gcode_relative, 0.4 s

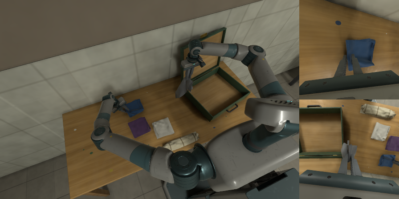R 618 -118 303, 0 0 -100, -3 100 0, 11. L 698 361 27, 6 -35 -94, 19 -92 35, 20. Base. Camera 24 374 1168, 51 -17 -84, -37 -93 -4

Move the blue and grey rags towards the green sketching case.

T1 G91 G1 X0.0 Y0.0 Z0.0 A0.0 B0.0 C0.0 S7.8
T2 G91 G1 X-3.7 Y20.8 Z7.1 A6.1 B2.0 C4.3 S19.8
